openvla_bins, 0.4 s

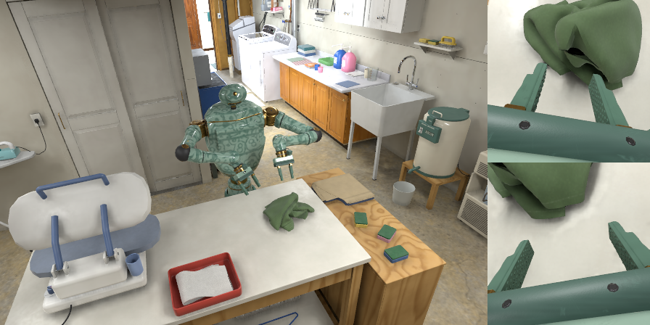R 51 153 1796, 54 84 -4, -70 42 -58, 90. L 247 86 1776, 20 98 -9, -97 19 -17, 52. Base. Camera 1162, -8 -86 -51

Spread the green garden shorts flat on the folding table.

128 128 128 128 128 128 210 144 167 120 119 131 126 120 128 128 128
